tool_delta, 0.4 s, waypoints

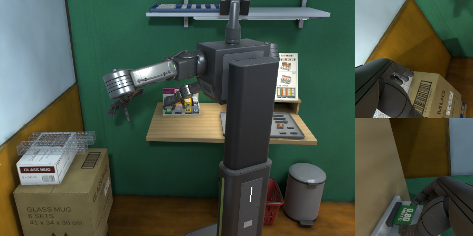R -59 754 1877, -9 81 59, -100 -7 -6, 20, tips 13 16 104, 13 60 105, 5 37 55, -8 34 50, -18 34 46. L -279 621 1447, 0 100 0, 76 0 -65, 81, tips 13 10 103, 18 -89 104, 3 -90 105, -11 -90 102, -24 -88 86. Base. Camera 802, 0 40 92, 100 0 0

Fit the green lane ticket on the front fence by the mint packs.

R501502502506500497485t501506499i500496499m500499501r500500500l500500499 L500501500500500500500 B500499499
